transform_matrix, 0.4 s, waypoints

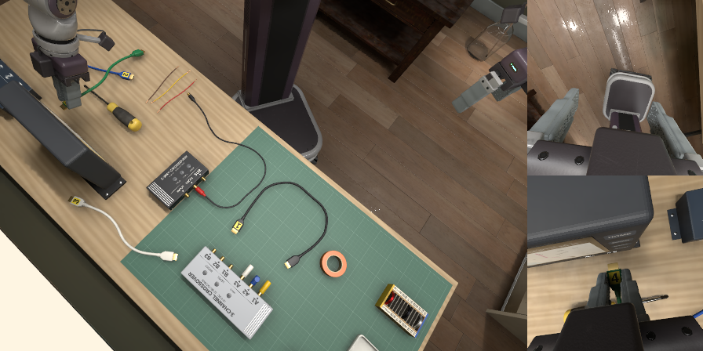R 110 -638 93, 21 -37 -91, -87 -50 0, 19. L 432 184 226, 0 0 -100, 0 -100 0, 94. Base. Camera 577 -395 659, -27 20 -94, 33 94 10
right matrix: 0.451 -0.867 0.211 0.110 -0.786 -0.498 -0.366 -0.638 0.422 -0.001 -0.907 0.093; gripper: 0.019
left matrix: 1.000 0.000 -0.001 0.432 0.000 -1.000 0.001 0.184 -0.001 -0.001 -1.000 0.226; gripper: 0.094
base: 0.000 0.000 0.000

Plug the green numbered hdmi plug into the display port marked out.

right matrix: 0.452 -0.867 0.208 0.119 -0.784 -0.498 -0.372 -0.647 0.426 0.006 -0.905 0.057; gripper: 0.000
left matrix: 1.000 0.000 -0.002 0.433 0.000 -1.000 0.000 0.184 -0.002 0.000 -1.000 0.226
